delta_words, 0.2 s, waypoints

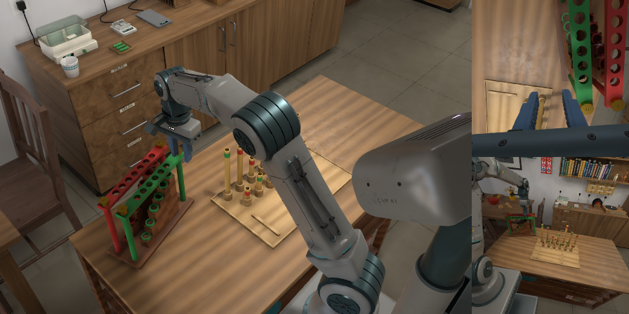R -143 821 868, 1 100 -1, -85 1 52, 32. Base. Camera 1119, 0 69 72, 100 0 0

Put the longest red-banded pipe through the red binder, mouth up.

R right 41 up 1 away 38 ccw 27 B500500500
